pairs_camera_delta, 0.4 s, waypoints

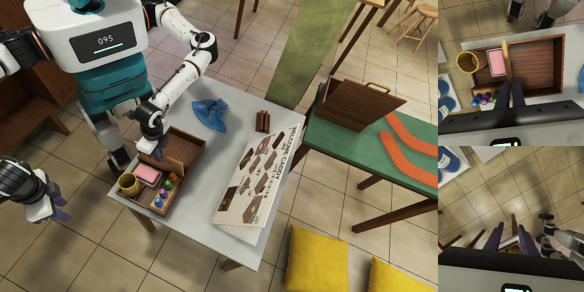R -480 199 715, -11 51 86, -48 -78 40, 42. L -227 42 882, -10 51 85, 41 -76 50, 8. Base. Camera 935, 10 -51 -86

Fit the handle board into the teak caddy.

R: position x=+0 y=+0 z=+0 rotation rx=+0.0 ry=+0.1 rz=-0.9 | L: position x=-1 y=+5 z=+8 rotation rx=+0.0 ry=+0.1 rz=+0.0 grip=-8
